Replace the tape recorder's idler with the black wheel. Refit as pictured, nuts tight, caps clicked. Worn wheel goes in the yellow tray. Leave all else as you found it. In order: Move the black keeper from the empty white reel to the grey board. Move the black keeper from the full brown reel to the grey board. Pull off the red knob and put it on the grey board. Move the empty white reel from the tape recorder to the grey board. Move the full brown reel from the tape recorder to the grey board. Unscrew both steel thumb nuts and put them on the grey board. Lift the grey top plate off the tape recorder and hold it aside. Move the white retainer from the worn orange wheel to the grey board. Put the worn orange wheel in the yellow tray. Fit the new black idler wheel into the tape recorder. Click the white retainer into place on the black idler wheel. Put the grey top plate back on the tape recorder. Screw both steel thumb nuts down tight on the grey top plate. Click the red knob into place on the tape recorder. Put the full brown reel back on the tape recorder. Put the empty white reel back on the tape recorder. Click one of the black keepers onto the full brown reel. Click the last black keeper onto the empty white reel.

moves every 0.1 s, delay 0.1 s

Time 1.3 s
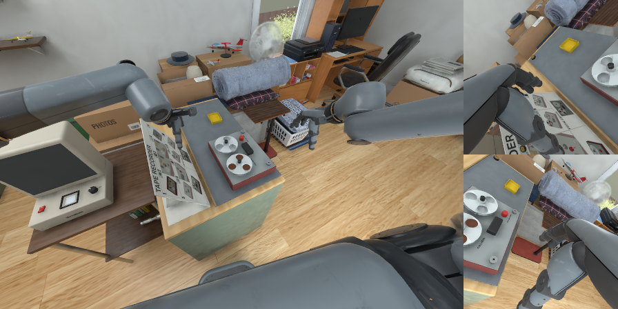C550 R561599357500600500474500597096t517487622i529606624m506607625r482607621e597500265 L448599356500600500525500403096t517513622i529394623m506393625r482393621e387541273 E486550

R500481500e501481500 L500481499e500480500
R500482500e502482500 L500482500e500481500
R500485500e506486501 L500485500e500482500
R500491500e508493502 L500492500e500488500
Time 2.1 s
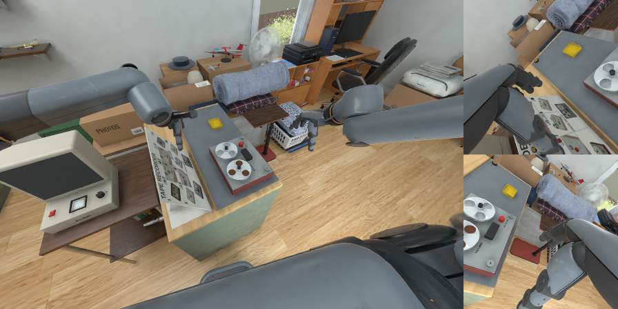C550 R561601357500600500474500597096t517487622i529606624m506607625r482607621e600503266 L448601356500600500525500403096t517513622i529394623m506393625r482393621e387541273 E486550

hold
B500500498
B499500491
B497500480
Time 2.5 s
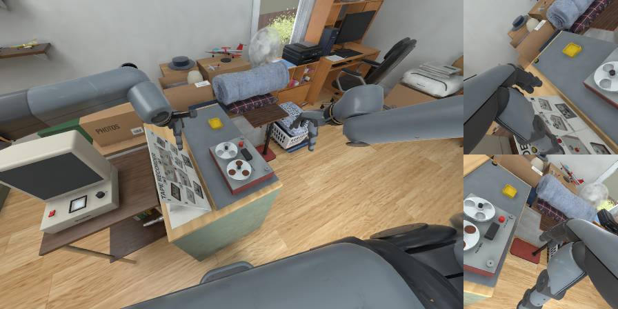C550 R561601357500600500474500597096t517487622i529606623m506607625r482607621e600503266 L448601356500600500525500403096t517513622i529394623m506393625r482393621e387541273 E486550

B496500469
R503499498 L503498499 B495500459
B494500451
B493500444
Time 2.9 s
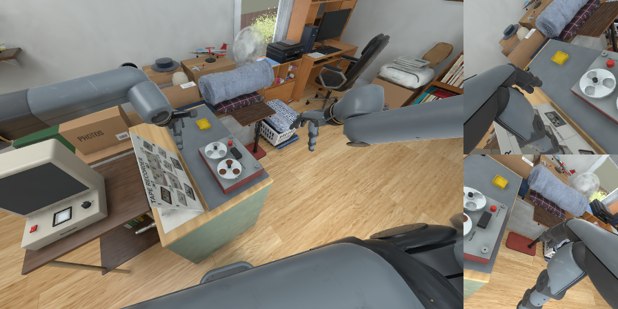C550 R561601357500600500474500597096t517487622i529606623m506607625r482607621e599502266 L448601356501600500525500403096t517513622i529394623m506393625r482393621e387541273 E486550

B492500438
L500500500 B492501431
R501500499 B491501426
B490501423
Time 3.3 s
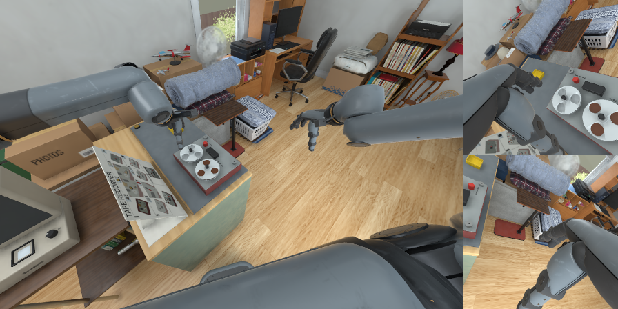C550 R561601357500600500474500597096t517487622i529606623m506607625r482607621e600502265 L449601356501600500525500403096t517513622i529394623m506393625r482393621e388541273 E486550

B490501421
B490501420
B490501421
L500500499 B491501424
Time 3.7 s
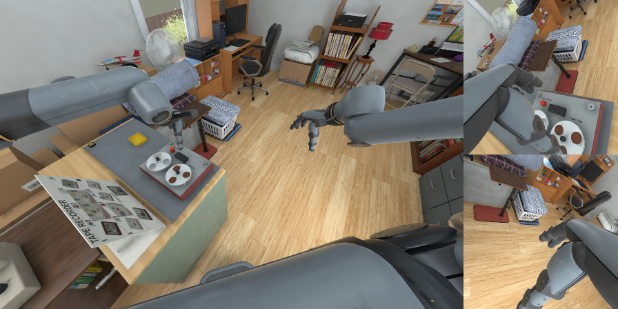C550 R561601357500600500474500597096t517487622i529606623m506607625r482607621e599502266 L448601356500600500525500403096t517513622i529394623m506393625r482393621e387541273 E486550

B491501427
B491501431
B492501437
L499499499 B493501444
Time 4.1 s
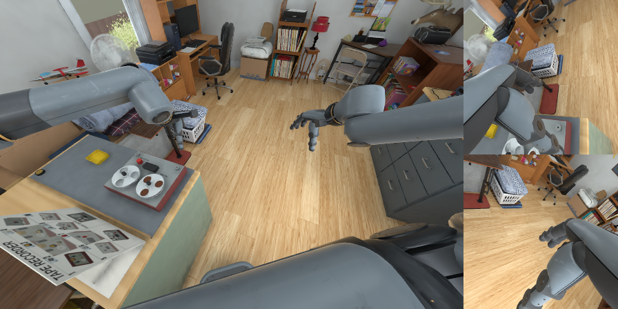C550 R561601357500600500474500597096t517487622i529606623m506607625r482607621e599502266 L449601356500600500525500403096t517513622i529394623m506393625r482393621e387541274 E486550

R499499500 B494501452
R498499500 L498500500 B495501461
B496500470
R498500501 B497500479
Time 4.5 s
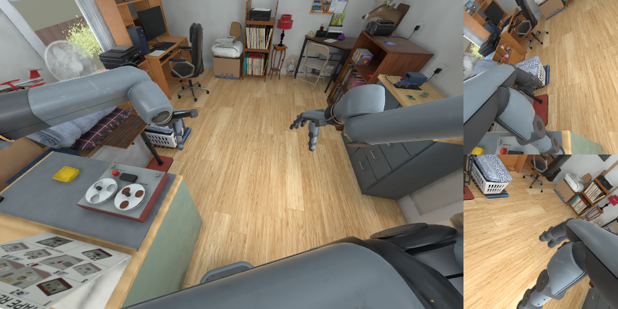C550 R561601357500600500474500597096t517487622i529606623m506607625r482607621e599502266 L448601356500600500525500403096t517513622i529394623m506393625r482393621e387541274 E486550

L498500500 B499500489
R498500500 L498500500 B502500496
B507500497
B514500493
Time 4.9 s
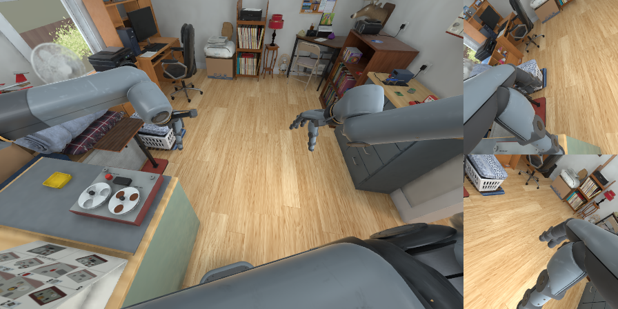C550 R561601357500600500474500597096t517487622i529606623m506607625r482607621e599503267 L448601357500600501525500403096t517513622i529394623m506393625r482393621e387541274 E486550

B522500488
B529500483
B536500479
R501502503 B542499475
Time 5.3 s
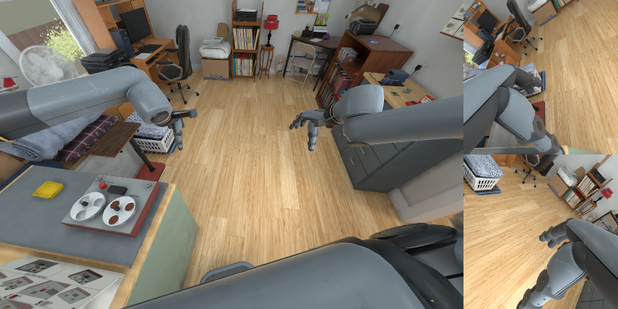C550 R561601357500600500474500597096t517487622i529606623m506607625r482607621e600503266 L448601356500600501525500403096t517513622i529394623m506393625r482393621e387541274 E486550

B548499473
B553499472
R500500501 B557498471
B560498468
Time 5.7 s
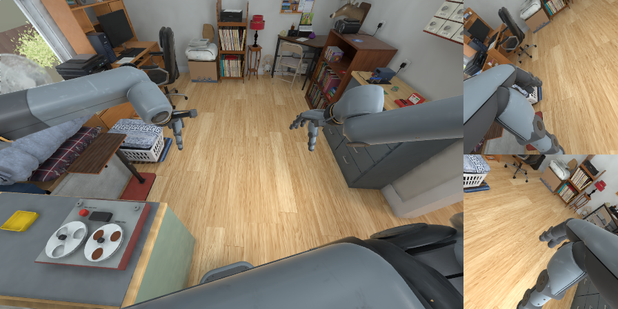C550 R561601357500600500474500597096t517487622i529606623m506607625r482607621e600503266 L448601356500600501525500403096t517513622i529394623m506393625r482393621e387541274 E486550

B563498467
B565498467
B566498466
L501500500 B567498466
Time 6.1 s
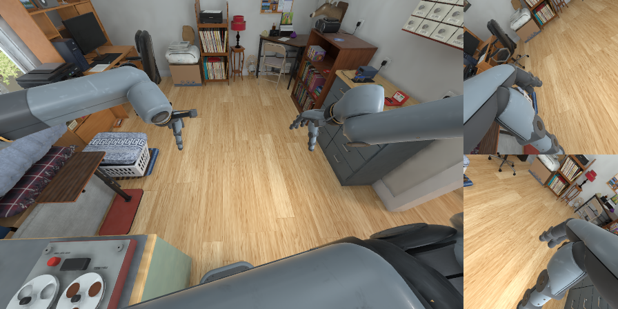C550 R561601357500600500474500597096t517487622i529606623m506607625r482607621e600503266 L448601356500600500525500403096t517513622i529394623m506393625r482393621e387541273 E486550

B566497467
L501500500 B564497467
B562498470
B559498473
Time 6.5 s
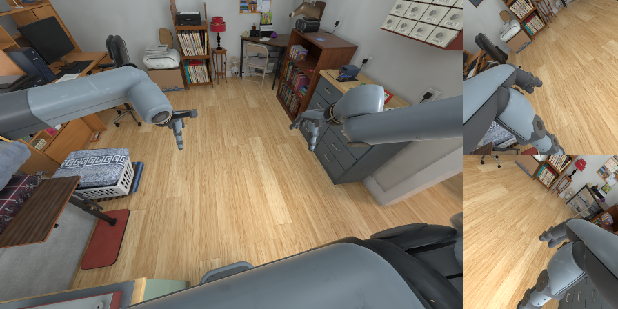C550 R561601357500600500474500597096t517487622i529606623m506607625r482607621e600502265 L448601356500600500525500403096t517513622i529394623m506393625r482393621e387541273 E486550

B555498474
B550498475
B545499479
B538499483
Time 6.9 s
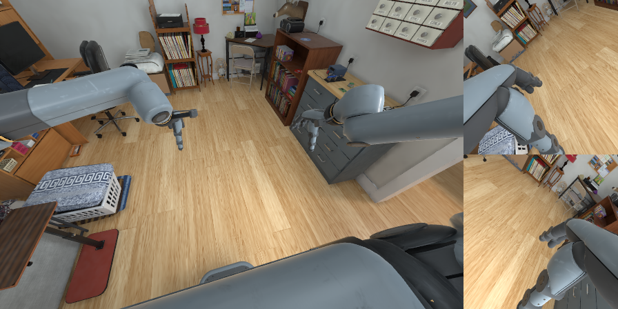C550 R561601357500600500474500597096t517487622i529606623m506607625r482607621e600502265 L448601356500600500525500403096t517513622i529394623m506393625r482393621e387541273 E486550

R500499498 L500498497 B532499485
B525499487
B518499492
B511499496
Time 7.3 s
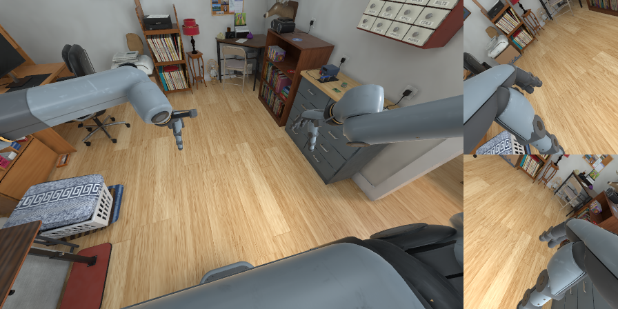C550 R561601357500600500474500597096t517487622i529606623m506607625r482607621e600503265 L448601356500600500525500403096t517513622i529394623m506393625r482393621e387541272 E486550

B505500500
B504500505
B509500512
B516500521
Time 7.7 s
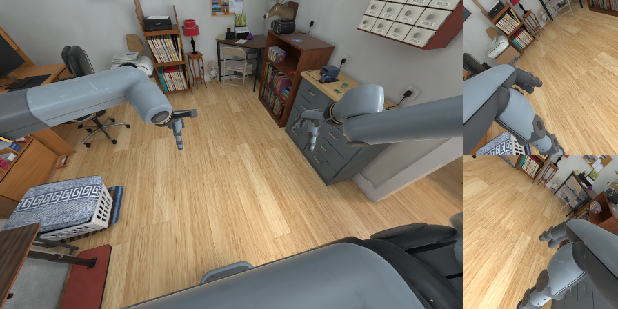C549 R561601357500600500474499597096t517487622i529606623m506607625r482607621e599503267 L448600357500600501525501403096t517513622i529394623m506393625r482393621e387541275 E486550

R498501504 L498503504 B523500530
R497502506 B529501538
L496502504 B534501546
B540502552
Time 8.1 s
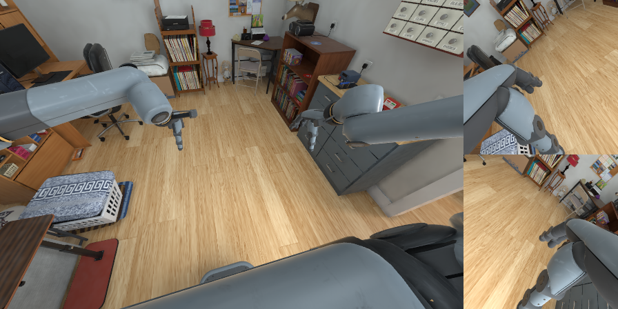C550 R560601357499600500474500597096t517487622i529606623m506607625r482607621e599503266 L448601356500600500525500403096t517513622i529394623m506393625r482393621e386541273 E486550

R498499499 B545502558
L499500499 B549503564
B553504569
R498501502 B557504573
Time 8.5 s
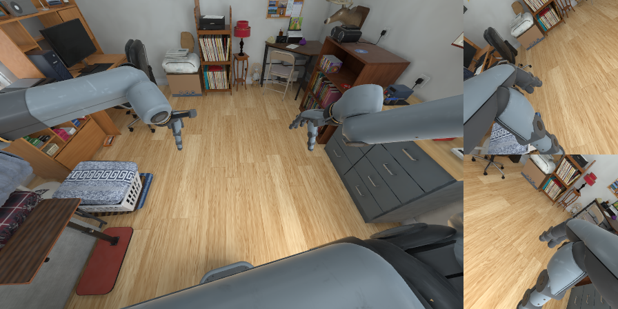C550 R560601357499600500474500597096t517487622i529606623m506607625r482607621e599503267 L448601356500600501525500403096t517513622i529394623m506393625r482393621e386541274 E486550

R497500502 B560504575
L497501501 B563505578
L497500499 B565505581
B566506582
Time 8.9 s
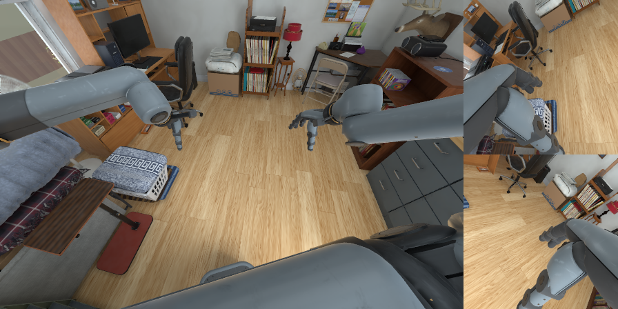C550 R560601357499600500474500597096t517487622i529606623m506607625r482607621e599503266 L447601356500600500525500403096t517513622i529394623m506393625r482393621e386541273 E486550

B566506582
B566506581
B566506578
B564506577
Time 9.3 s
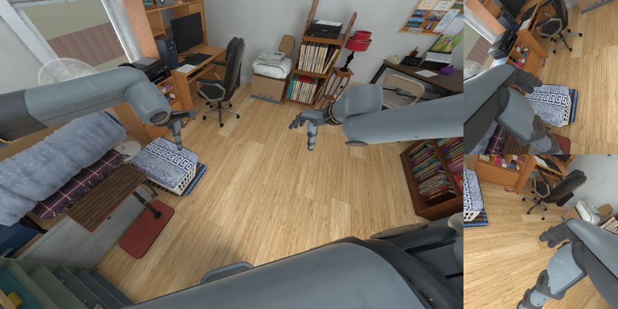C550 R560601357500600500474500597096t517487622i529606623m506607625r482607621e599503266 L447601356500600500525500403096t517513622i529394623m506393625r482393621e386541272 E486550

B562505574
B560505570
B557505568
B553504565
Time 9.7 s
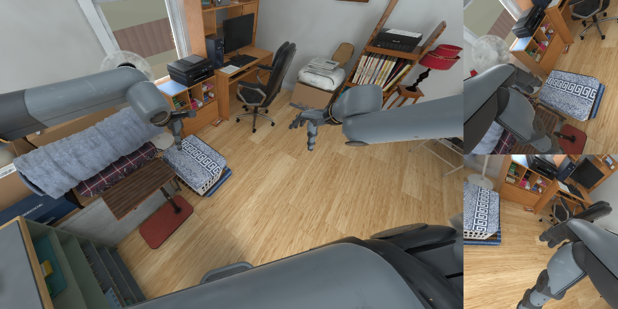C550 R560601357500600500474500597096t517487622i529606623m506607625r482607621e599503266 L447601356500600500525500403096t517513622i529394623m506393625r482393621e386541272 E486550

B549504558
L500499498 B545503553
L501499498 B540503547
R501499498 B534502540
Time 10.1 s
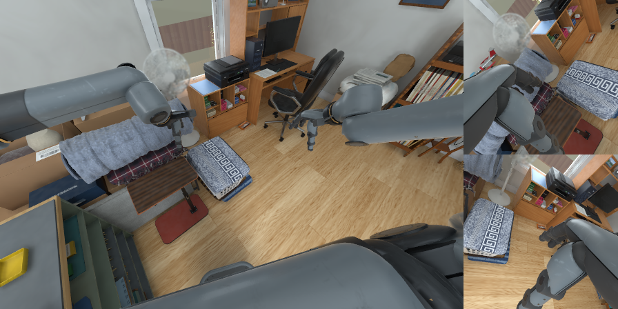C550 R560601357500600500474500597096t517487622i529606623m506607625r482607621e600503266 L448601356501600500525500403096t517513622i529394623m506393625r482393621e387541272 E486550

L501499498 B528502532
R502499497 B523502524
L502498497 B517501517
R502499497 L503498498 B511501509
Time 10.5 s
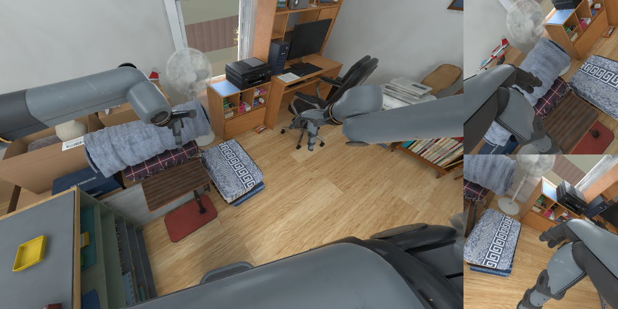C550 R561601357500600500474500597096t517487622i529606623m506607625r482607621e600503266 L448601356501600500525500403096t517513622i529394623m506393625r482393621e387541272 E486550

hold
hold
hold
hold
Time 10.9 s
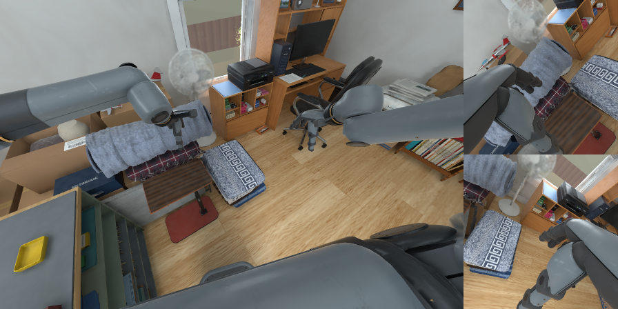C550 R561601357500600500474500597096t517487622i529606623m506607625r482607621e599503266 L448601356500600500525500403096t517513622i529394623m506393625r482393621e387541273 E486550

hold
hold
L499501501
hold
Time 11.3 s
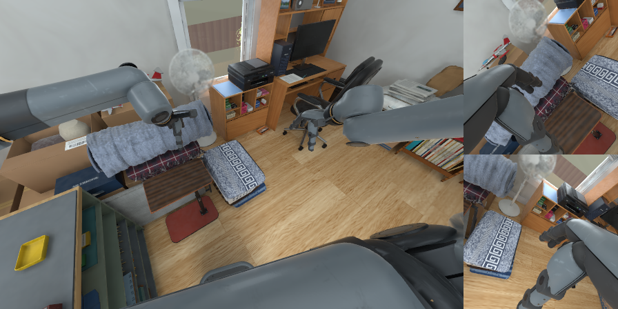C550 R561601357500600500474500597096t517487622i529606623m506607625r482607621e600503266 L448601356500600500525500403096t517513622i529394623m506393625r482393621e387541273 E486550

hold
B501500500
B506500505
B517500515
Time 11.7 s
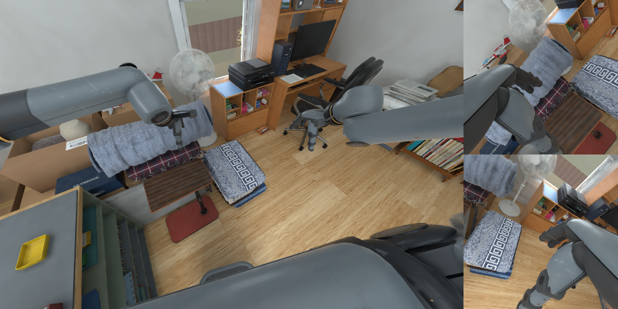C549 R561601357500600500474500597096t517487622i529606623m506607625r482607621e599503267 L448601356500600501525501403096t517513622i529394623m506393625r482393621e386541274 E486550

B530501525
R496502506 B542501529
L496504507 B550501534
L497503505 B554501540
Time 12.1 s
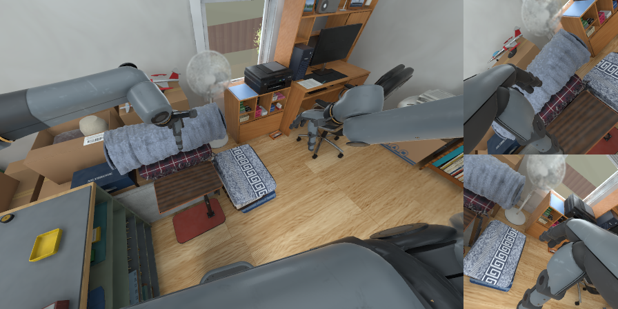C550 R561601357500600500474500597096t517487622i529606623m506607625r482607621e600503266 L448601356500600501525500403096t517513622i529394623m506393625r482393621e387541273 E486550

R499500501 B556501544
B554501543
B548501540
B539500534
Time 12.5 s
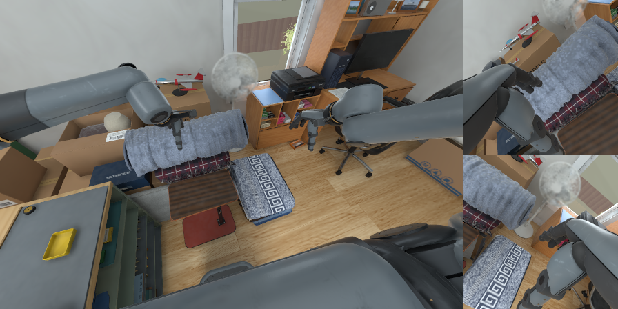C550 R561601357500600500474500597096t517487622i529606623m506607625r482607621e600503265 L448601356500600500525500403096t517513622i529394623m506393625r482393621e387541272 E486550

B527500523
B514499512
R504498494 L505496495 B504499504
L505496494 B501499506
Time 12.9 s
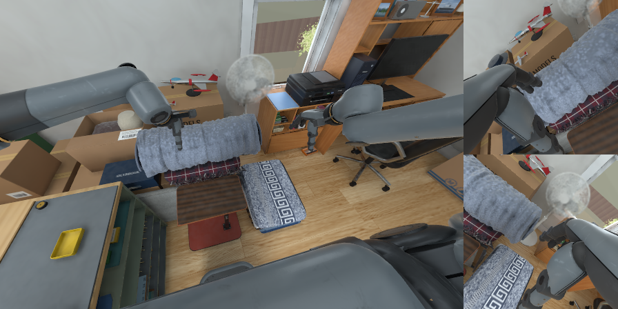C550 R561601357500600500474501597096t517487622i529606623m506607625r482607621e600502265 L448602356501600500525500403096t517513622i529394623m506393625r482393621e388541272 E486550

B501499513
R499500501 B503499522
R496501504 B505499529
R496501504 L496502503 B506499534
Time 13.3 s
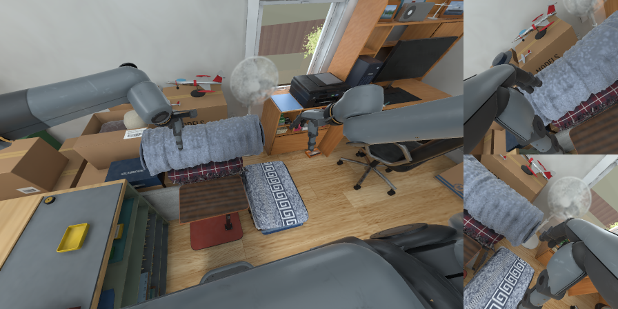C550 R561601357499600500474500597096t517487622i529606623m506607625r482607621e599503266 L448601356500600500525500403096t517513622i529394623m506393625r482393621e387541274 E486550

B506499539
L500499497 B507500543
B509500548
B510500552
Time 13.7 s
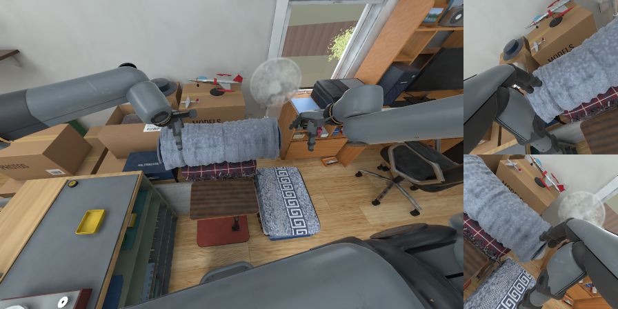C550 R561601357500600500474500597096t517487622i529606623m506607625r482607621e599503267 L448601356500600500525500403096t517513622i529394623m506393625r482393621e386541274 E486550

R498500502 L498501502 B510500557
B511500562
B513500567
B513500571
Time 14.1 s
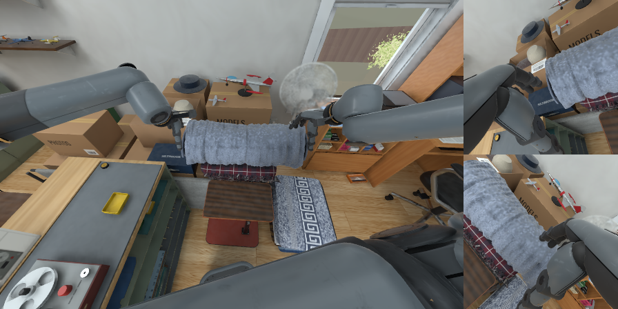C550 R560601357500600500474500597096t517487622i529606623m506607625r482607621e599503266 L448601356500600500525500403096t517513622i529394623m506393625r482393621e387541272 E486550

R499500499 B513500575
B514500578
B515500581
L499500500 B515501583
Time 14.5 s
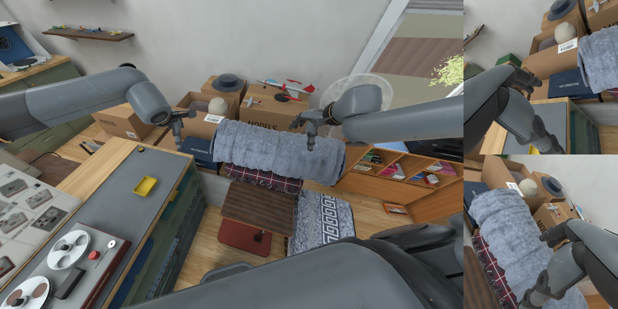C550 R560601357500600500474500597096t517487622i529606623m506607625r482607621e600503267 L448601356500600500525500403096t517513622i529394623m506393625r482393621e386541273 E486550

B515501586
B516501587
B516501587
R499499499 B516501587
